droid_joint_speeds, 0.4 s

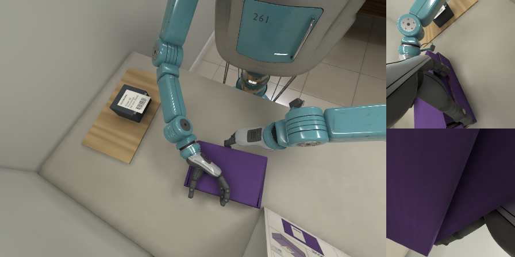R joints 43 19 -44 74 77 -26 -116, 646 -43 85, 89 18 -42, -17 98 4, 82, tips 14 0 126, 20 97 127, 4 99 125. L joints 88 28 -98 98 84 -52 -9, 455 34 105, -3 16 -99, -20 97 16, 96, tips 15 12 123, 21 -106 124, 4 -106 125. Torso joints 300. Base. Camera 641 -24 657, -31 -22 -93, -35 93 -10

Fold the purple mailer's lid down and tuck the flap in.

[0.00, 0.00, 0.00, 0.00, 0.00, 0.00, 0.00, 0.08, 0.000, -0.021, -0.003, 0.001, 0.013, -0.002, 0.000, 0.006, 0.000, 0.00, 0.00, 0.00, 0.00, 0.00, 0.00, 0.00, 0.00, 0.000, 0.000, 0.000, 0.000, 0.000, 0.000, 0.000, 0.000, 0.000, 0.000, 0.000, 0.000, 0.000]
